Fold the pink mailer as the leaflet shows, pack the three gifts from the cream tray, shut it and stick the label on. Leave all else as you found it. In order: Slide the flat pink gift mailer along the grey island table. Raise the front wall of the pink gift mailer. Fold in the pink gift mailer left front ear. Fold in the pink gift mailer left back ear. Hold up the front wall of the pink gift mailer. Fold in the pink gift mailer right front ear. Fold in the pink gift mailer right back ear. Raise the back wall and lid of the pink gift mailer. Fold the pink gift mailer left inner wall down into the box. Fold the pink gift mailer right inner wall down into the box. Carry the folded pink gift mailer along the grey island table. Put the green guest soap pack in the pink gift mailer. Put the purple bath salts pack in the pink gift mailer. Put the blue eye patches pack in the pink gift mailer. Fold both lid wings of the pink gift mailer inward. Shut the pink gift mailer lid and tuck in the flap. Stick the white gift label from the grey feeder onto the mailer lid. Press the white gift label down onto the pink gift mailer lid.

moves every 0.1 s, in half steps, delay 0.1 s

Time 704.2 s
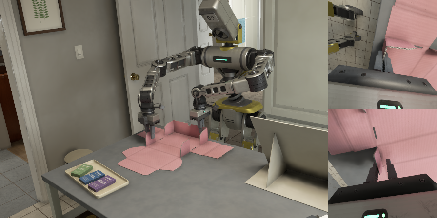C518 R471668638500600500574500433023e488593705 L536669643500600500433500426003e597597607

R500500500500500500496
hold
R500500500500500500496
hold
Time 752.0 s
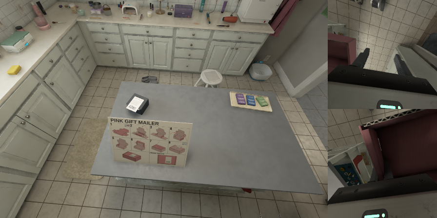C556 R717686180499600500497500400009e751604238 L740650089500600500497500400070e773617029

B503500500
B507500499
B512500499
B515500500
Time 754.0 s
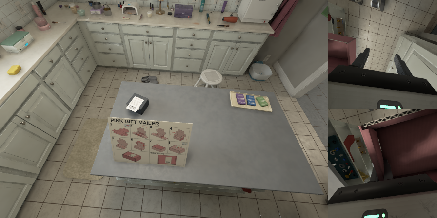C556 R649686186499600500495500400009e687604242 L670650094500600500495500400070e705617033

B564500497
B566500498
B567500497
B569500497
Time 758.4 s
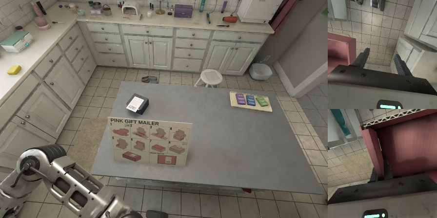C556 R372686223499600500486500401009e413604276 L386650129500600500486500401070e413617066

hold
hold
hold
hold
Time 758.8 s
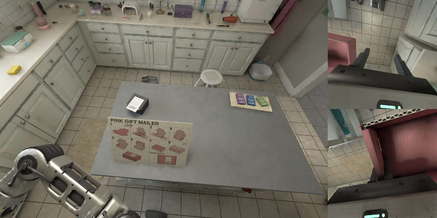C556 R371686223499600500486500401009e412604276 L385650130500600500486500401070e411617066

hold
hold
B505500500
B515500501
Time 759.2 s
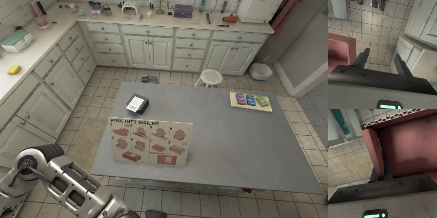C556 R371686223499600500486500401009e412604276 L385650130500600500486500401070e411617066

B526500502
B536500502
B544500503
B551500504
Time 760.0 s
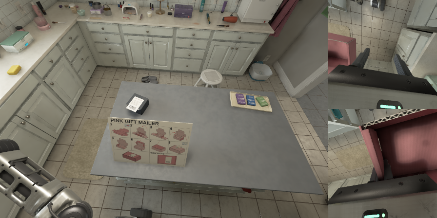C556 R333686226499600500488500401009e376604280 L348650133500600500488500401070e378617070

B567500504
B565500505
B562500505
B557500504
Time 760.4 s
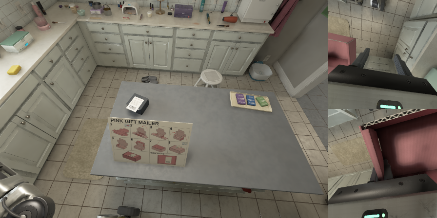C556 R303686228500600500489500401009e345604283 L319650136500600500489500401070e351617073

B551500503
B543500502
B533500502
B523500502
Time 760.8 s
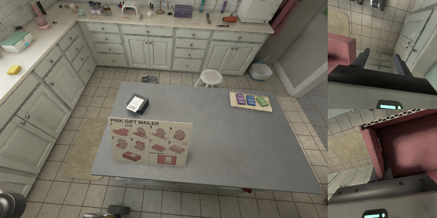C556 R282686230500600500490500401009e322604285 L299650137501600500490500400070e329617075

B514500501
B506500499
B503500495
B507500488
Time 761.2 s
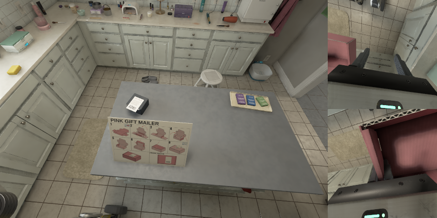C556 R276686230500600500490500401009e315604285 L294650138500600500490500400070e323617075

B513500481
B519500474
B524500467
R501500502 B528499460
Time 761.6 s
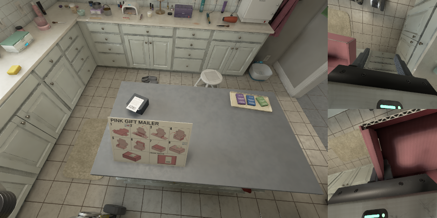C556 R273686238499600500483500401009e315604289 L285650144500600500484500401070e312617079

L499500502 B532498454
B536498449
B540498443
R500500500 B543498438
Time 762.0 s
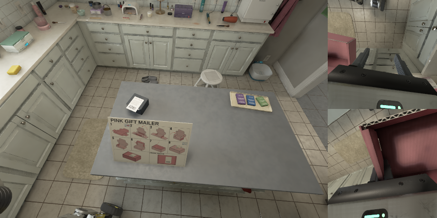C556 R267686256499600500469500405009e316604300 L265650162500600500470500405070e284617092

B546497433
B548497429
R501500502 B551496425
L501500502 B553496423
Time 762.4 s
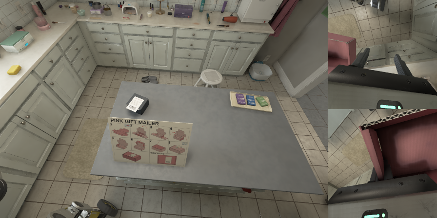C556 R263686282499600500450500413009e320604315 L241650191500600500451500413070e246617118

B555496420
B556496418
B557496417
B558496416
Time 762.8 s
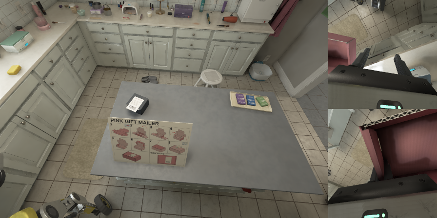C556 R265686314500600500431500428009e328604332 L222650231500600500431500428070e210617158

B558495416
B558495417
B557496418
B555496419
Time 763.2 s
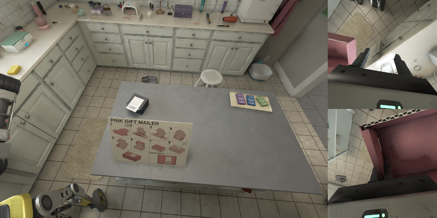C556 R276686346500600501415500448009e341604347 L212650276500600500415500448070e182617209

B553496422
B551496425
B549497428
B547497432
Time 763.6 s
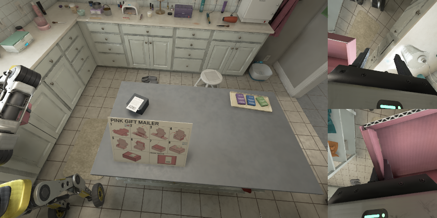C556 R293686371500600501405500469009e356604358 L215650318500600499405500469070e170617261

B544498437
B540498442
B536498448
B532499453
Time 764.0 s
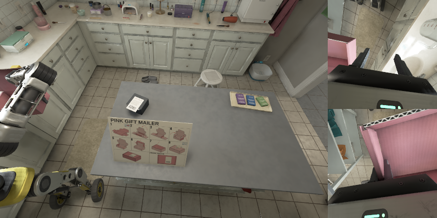C556 R310686389500600500401500487009e370604363 L223650351500600499401500487070e168617305

L499500498 B528499459
R498498501 B523499466
B519499473
B514500479
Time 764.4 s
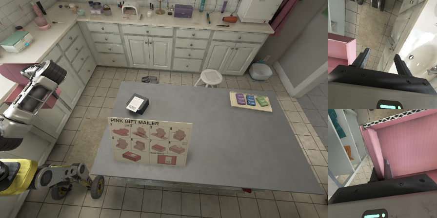C556 R322686398500600500400500499009e380604366 L232650371500600500400500499070e172617333

R498500499 B510500486
L498500499 B505500493
B506500498
B515500497
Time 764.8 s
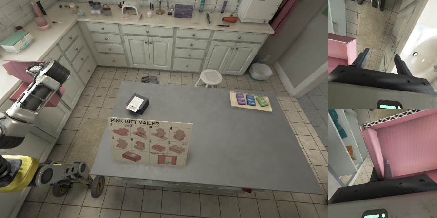C556 R326686401500600500400500503009e383604366 L234650377500600500400500503070e174617343

B529500494
B542500491
B552500489
B559500488
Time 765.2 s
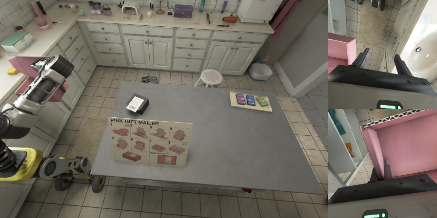C556 R328686414500600501400500505009e385604376 L236650391500600500400500505070e175617356

L500500500 B561499488
B560499488
B555499488
B547500490
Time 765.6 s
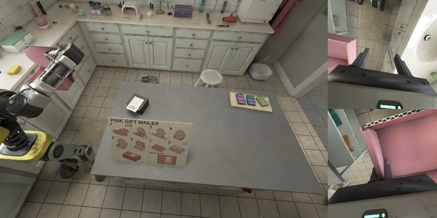C556 R334686439500600500400500508009e389604399 L242650420500600500400500508070e179617386

B537500492
B524500495
B510500498
R499496496
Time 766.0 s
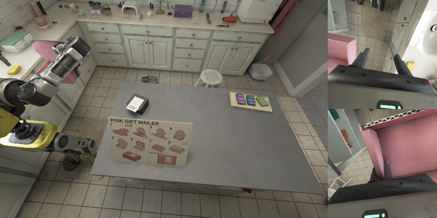C556 R338686452500600500401500511009e392604413 L245650436500600499401500510070e182617406

hold
hold
hold
hold
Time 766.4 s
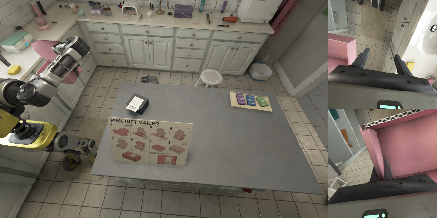C556 R337686452500600501401500510009e392604413 L245650435500600500401500510070e182617406

hold
hold
B503500500
B510500500
B519500501
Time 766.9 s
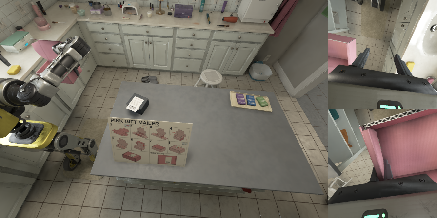C556 R337686452500600501401500510009e392604414 L245650435500600500401500510070e182617407

B528500501
B536500502
B543500502
B548500502
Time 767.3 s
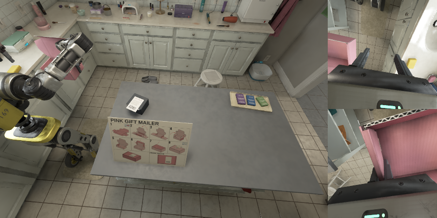C556 R338686463500600501401500510009e393604425 L245650446500600500400500510070e183617417

B554500502
B559500503
B563500503
B567500503
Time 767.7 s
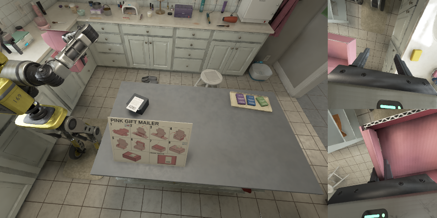C556 R340686486500600501400500509009e395604449 L247650468500600500400500509070e185617440

B569500502
B570501503
B570501503
B570500503
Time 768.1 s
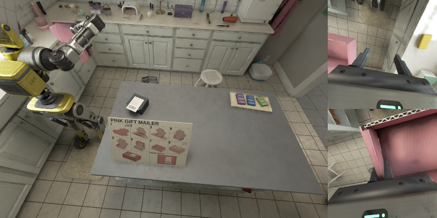C556 R342686517500600501400500509009e397604479 L249650498500600500400500508070e187617468

B568500503
B566500503
B562500502
B558500502
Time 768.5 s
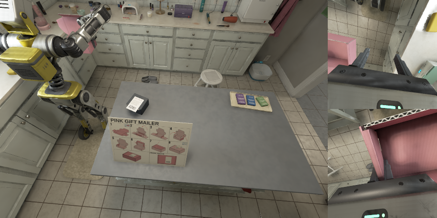C556 R343686547500600500400500508009e399604510 L251650527500600500400500507070e189617497

B552500502
B546500502
B539500502
B532500502
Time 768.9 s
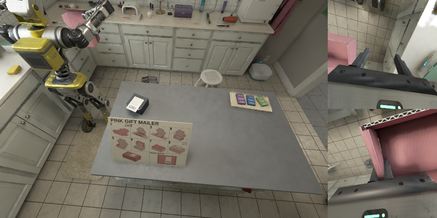C556 R344686571500600500400500507009e400604534 L252650550500600500400500507070e191617520

B525500501
B517500500
B508500500
B503500499
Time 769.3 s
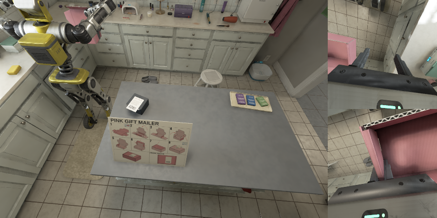C556 R345686582500600500400500507009e401604546 L253650562500600500400500507070e191617531

B504500494
B508500487
B512500479
B516500473
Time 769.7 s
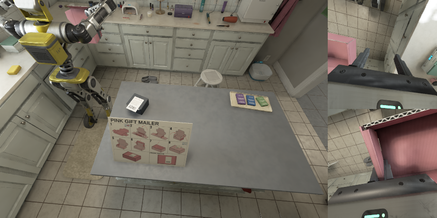C556 R347686583500600501400500509009e402604546 L254650564500600500400500508070e193617535

R502500499 B521499467
L502500501 B524499461
B527499455
B530499449
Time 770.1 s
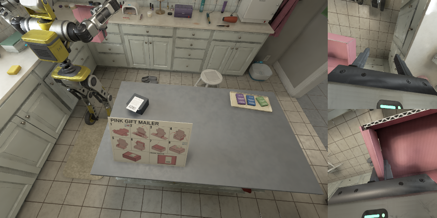C556 R358686587500600501402500518009e410604545 L264650578500600500402500518070e200617555

B534498444
B537498439
R502500499 B539498435
B541498431
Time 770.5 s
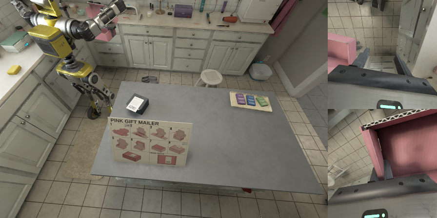C556 R379686592500600501406500534009e423604541 L285650598500600500406500534070e217617586

B543497427
B546496424
B547496421
B548497419
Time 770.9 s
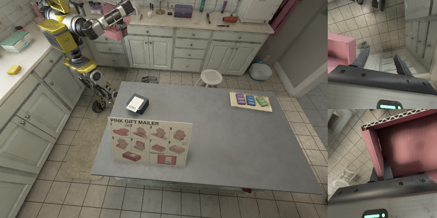C556 R406686592500600501416500554009e438604533 L315650619500600500416500554070e247617622

L502500499 B549497417
B550496416
R502500499 B551496416
B551496416
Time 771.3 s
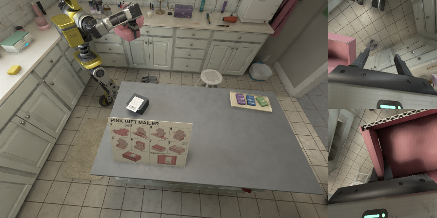C556 R436686585501600500432500573009e452604520 L355650634500600500432500573070e290617654

B550496416
B549496417
B548496419
B547496421
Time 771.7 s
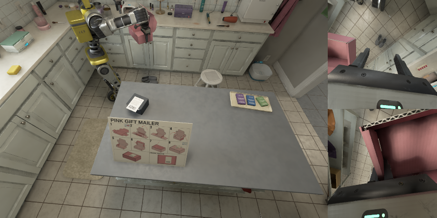C556 R464686571501600500453500588009e463604504 L398650639500600500453500588070e340617675

B546497423
B544497426
L498500501 B541498430
B539498435
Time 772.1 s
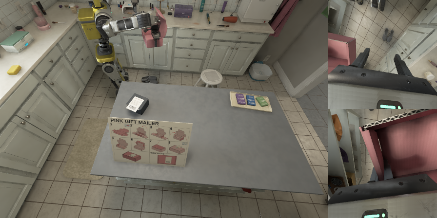C556 R486686552501600500475500597009e469604487 L438650633499600500475500597070e389617681

B537498439
R501500502 B534498443
B530498449
B527499455
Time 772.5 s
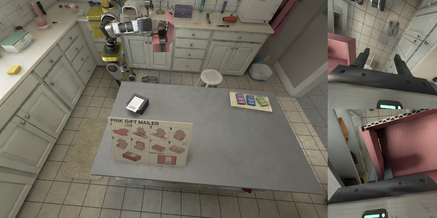C556 R500686533501600500493500600009e471604473 L468650622500600500493500600070e429617679

B524499460
B520500466
B516500473
L496498501 B512500479
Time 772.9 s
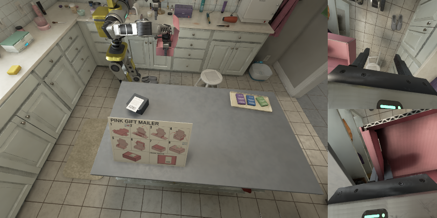C556 R507686520500600500506500600009e471604463 L486650612500600500506500600070e455617673

R499498502 B509500486
L499500502 B505500493
B503500498
B507500501
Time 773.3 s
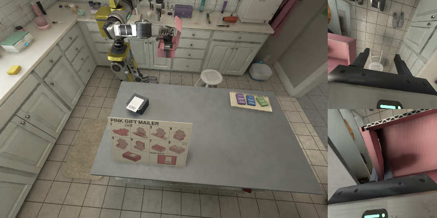C556 R509686515500600500510500599009e471604460 L492650608500600500510500599070e464617670

B516500503
B526500504
B534500505
L502500499 B542500507
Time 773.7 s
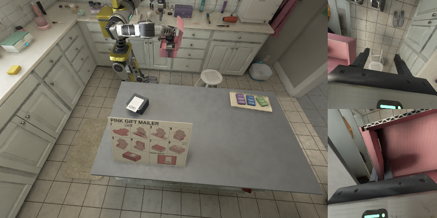C556 R515686515501600500510500600009e478604460 L498650608500600500510500600070e469617670

B548500508
R502500501 B554500509
B559501510
B564501510
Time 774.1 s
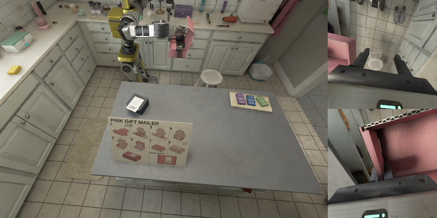C556 R537686515501600500507500600009e500604459 L517650608500600500507500600070e487617669

B567501511
B568501511
B569501512
B570500512
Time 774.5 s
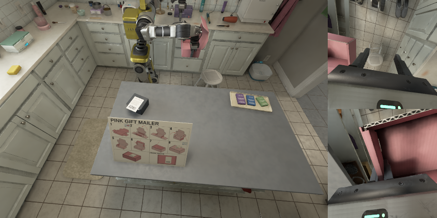C556 R567686517501600500504500600009e532604460 L544650609500600500504500600070e512617670

B569500511
B566501511
B562501510
B558501510
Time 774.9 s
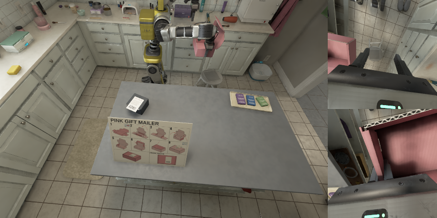C556 R598686520500600500501500600009e565604462 L572650611500600500500500600070e538617670

B553500509
B547500508
B540500506
B532500505
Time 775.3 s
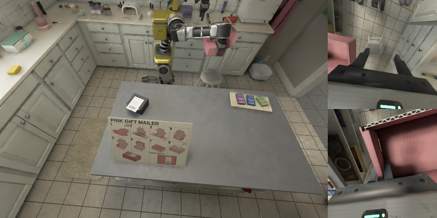C556 R622686524500600500498500600009e591604464 L594650613500600500498500600070e558617672

B524500504
B516500503
B507500501
B502500498
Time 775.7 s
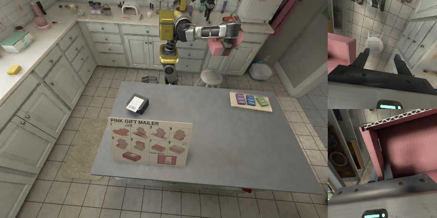C556 R634686525500600500497500600009e603604466 L604650615500600500496500600070e567617673

B500500492
B501500486
B502500479
B503500473
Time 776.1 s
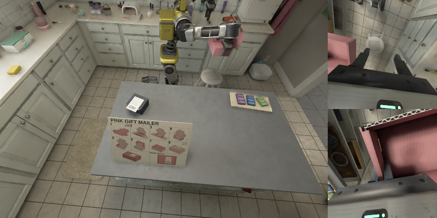C556 R634686523501600500499500600009e602604464 L606650613500600500499500600070e571617672

R499500498 B503500466
L501500498 B504500461
B504500455
B505500450
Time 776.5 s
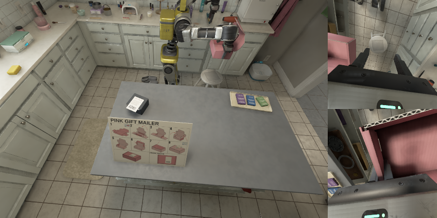C556 R632686512501600500509500600009e594604456 L613650605500600500508500600070e584617666

B505500444
B505500439
R499500498 B506500435
B506499431
